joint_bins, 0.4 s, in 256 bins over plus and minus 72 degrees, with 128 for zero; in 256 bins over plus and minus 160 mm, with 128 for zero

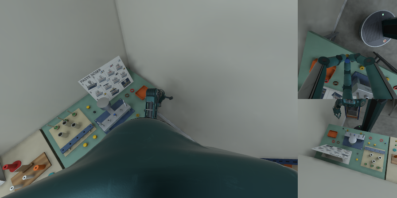R joints 12 8 106 -24 -81 -145, 454 -124 142, 0 -1 -100, -64 77 -1, 9, tips 0 -13 152, 11 6 152, -12 7 152. Torso joints 804. Base. Camera 94 -8 873, 49 -6 -87, -12 -99 0

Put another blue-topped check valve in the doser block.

128 128 128 128 128 127 0 128 128 128 128 128 128 128 128 128 128 117 127 151
